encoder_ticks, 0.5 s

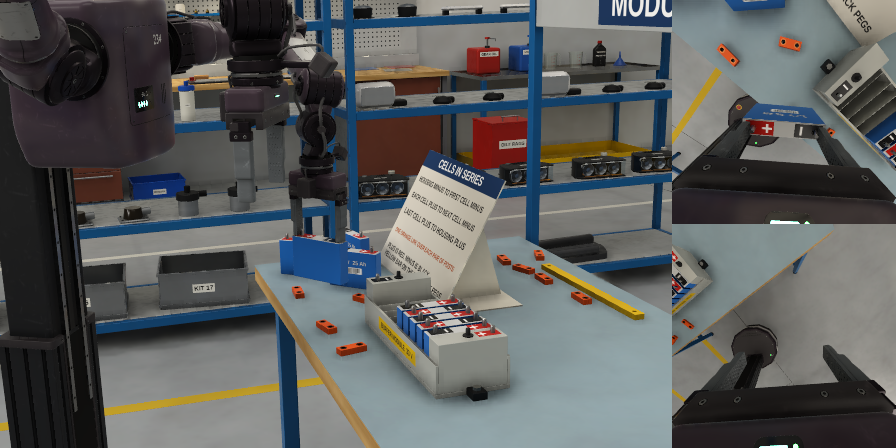R joints 152 55 -147 101 -83 30 121, 453 -379 417, 0 0 -100, 0 -100 0, 110. L joints 94 63 -113 124 -73 -9 36, 356 245 189, -1 0 -100, 92 -40 -1, 95. Torso joints 918. Base. Camera 808 -1437 638, -23 94 -24, 97 23 -3
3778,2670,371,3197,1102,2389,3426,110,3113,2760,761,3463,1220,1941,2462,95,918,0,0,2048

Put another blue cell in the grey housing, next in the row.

3783,2672,372,3198,1097,2389,3424,110,3185,2495,757,3195,1231,2099,2832,85,916,0,0,2048
